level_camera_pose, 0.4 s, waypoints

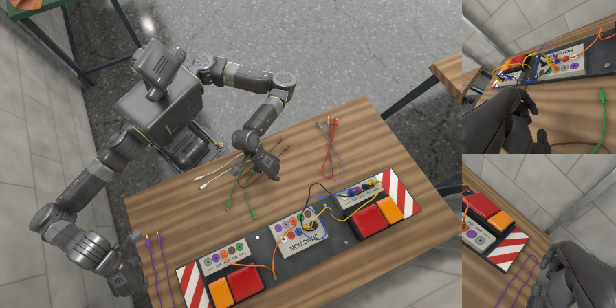R -304 740 -149, 0 100 0, 45 0 -89, 15, tips 17 26 107, 17 68 108, 6 43 74, -10 40 66, -22 39 59. L 104 823 181, -1 100 -3, -86 1 51, 15, tips 17 -26 107, 17 -68 108, 6 -44 74, -10 -40 66, -21 -39 59. Base. Camera 1781, -3 95 31, 100 4 0
R424685213500600500545500411015t500500500i500500500m500500500r500500500l500500500 L526706295499600497414501551015t500500500i500500500m500500500r500500500l500500500 B500500500

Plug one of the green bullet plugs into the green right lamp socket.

Rt500499500l500500499 L497719275489593464405500530015t500501500l499500500
